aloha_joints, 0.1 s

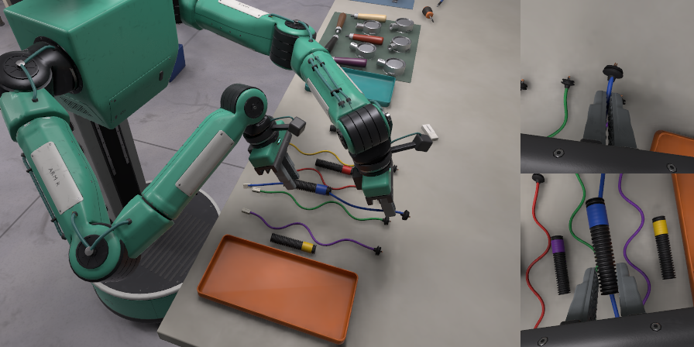R joints 65 26 -57 112 -130 100 55, 613 -71 119, 48 13 -87, 21 -98 -3, 20. L joints 88 -5 -79 43 59 -83 65, 823 -42 117, 42 9 -91, 29 -96 4, 4. Torso joints 571. Camera 852 -630 768, -34 60 -72, 87 50 0
[1.537, -0.082, -1.377, 0.758, 1.023, -1.453, 1.128, 0.04, 1.139, 0.460, -0.989, 1.952, -2.277, 1.752, 0.966, 0.18, 0.571]

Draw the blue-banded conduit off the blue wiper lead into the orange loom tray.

[1.604, -0.088, -1.382, 0.765, 1.049, -1.522, 1.191, 0.00, 1.163, 0.496, -0.947, 2.003, -2.214, 1.746, 0.902, 0.00, 0.573]
